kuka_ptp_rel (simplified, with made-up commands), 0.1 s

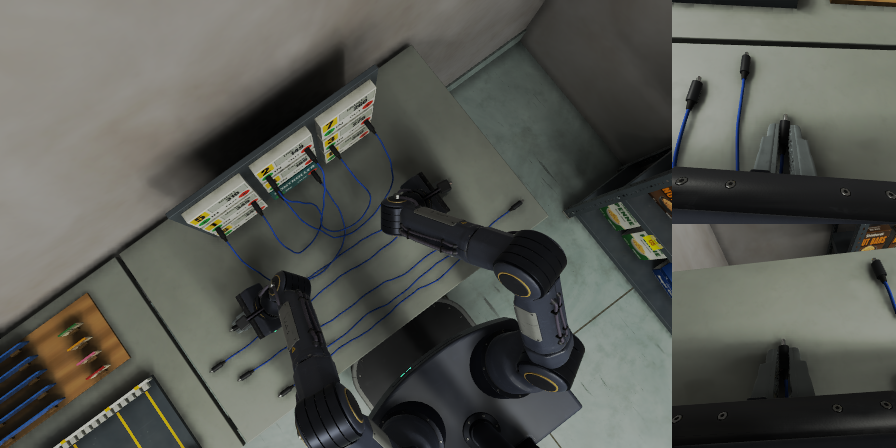R joints -20 44 -11 95 -59 74 137, 488 -277 16, -2 -71 -71, -100 2 0, 11. L joints -21 44 -19 94 -59 65 129, 515 309 16, 6 70 -71, 100 -9 0, 10. Torso joints 445. Base. Camera 436 59 1260, 11 -6 -99, -60 -80 -2

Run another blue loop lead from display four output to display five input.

R: PTP_REL {A1 0.09, A2 -0.56, A3 0.51, A4 0.19, A5 -0.34, A6 0.38, A7 -0.36}
R: GRIP(0.4)
L: PTP_REL {A1 -0.23, A2 -0.56, A3 0.05, A4 0.26, A5 -0.17, A6 0.12, A7 -0.46}
L: GRIP(0.5)
